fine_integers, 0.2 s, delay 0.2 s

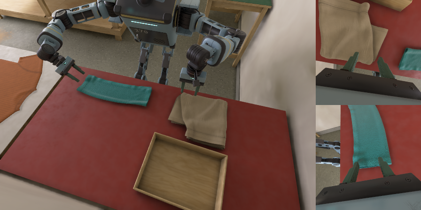R 551 -310 65, -1 67 -74, 100 2 0, 56. L 563 361 175, 14 1 -99, 0 -100 -1, 57. Base. Camera 1073 349 833, -50 -15 -85, -28 96 0
55059,-30979,6491,-17792,-18086,-6827,5605,56278,36103,17466,-31210,8,-2187,5656,0,0,0

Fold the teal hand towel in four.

55243,-29780,3693,-17760,-18082,-6939,5605,56291,36096,17466,-31206,8,-2188,5656,-5,0,-1
